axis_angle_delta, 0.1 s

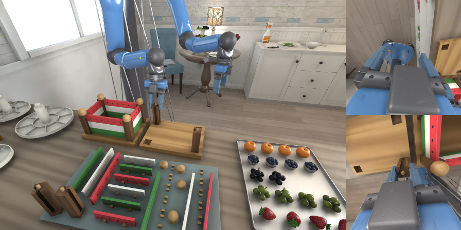R 328 -294 125, 7 -20 -98, -94 -34 0, 35. L 532 -14 165, 0 0 -100, 0 -100 0, 94. Base. Camera 767 -806 539, -46 68 -57, 83 55 -1

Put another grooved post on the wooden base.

right position: 0.0 0.0 0.0; rotation: 0.57 0.74 -0.35 0.3; gripper: 4.2
left position: 0.0 0.0 0.0
base: 0.0 0.0 0.0
